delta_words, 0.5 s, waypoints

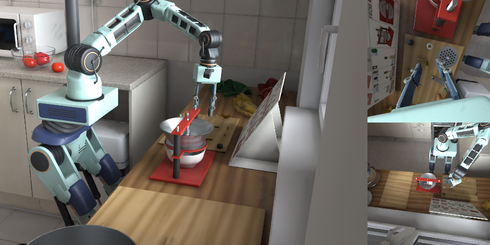R 95 528 1583, -5 100 -1, -98 -5 -21, 46. Base. Camera 663, 1 34 94, 100 -3 0

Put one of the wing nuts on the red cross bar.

R right 5 down 64 away 31 tipaway 1 ccw 4 tipright 3 B500500500
